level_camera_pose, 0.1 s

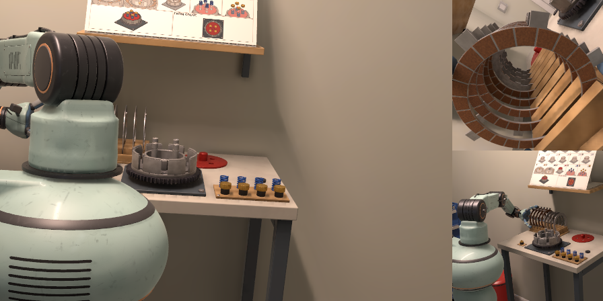R -394 352 1578, 99 5 11, -5 100 -1, 142, tips 0 -83 146, 72 41 146, -72 42 146. Base. Camera 431, 2 24 97, 100 -9 0
R401588645599505511495600499142t500500500i500500500m500500500 B500500500

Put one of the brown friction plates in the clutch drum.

Rt500505502i494496503m502498501
